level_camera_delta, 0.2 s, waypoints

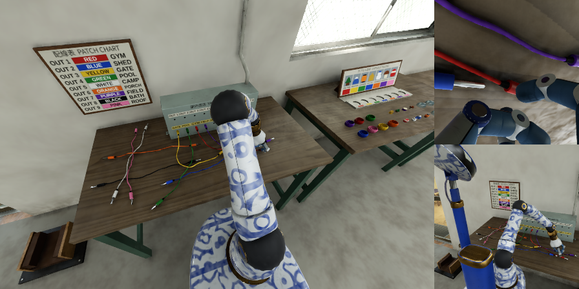R 236 682 569, 36 93 8, 91 -37 17, 27, tips 0 28 102, 16 9 133, -16 9 133. Base. Camera 705, 0 75 66, 100 0 0

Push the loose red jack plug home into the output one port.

R494517503500502501499t500500498i500501500m500500500 B500500500
